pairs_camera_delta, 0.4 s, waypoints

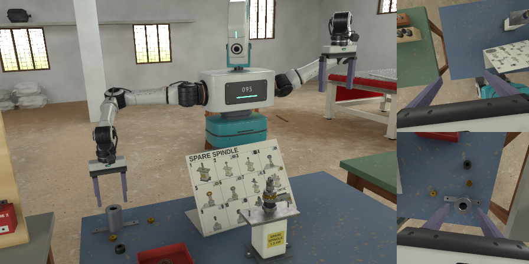R -323 258 1171, 4 96 29, -95 12 -29, 82. L 557 -181 1265, 4 96 29, -94 13 -31, 128. Base. Camera 689, -4 -96 -29

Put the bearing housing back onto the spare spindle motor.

R: position x=+3 y=+52 z=+14 rotation rx=-0.3 ry=-0.4 rz=+0.0 | L: position x=+0 y=+0 z=+0 | base forward=+0 left=+0 turn_left=+0.0
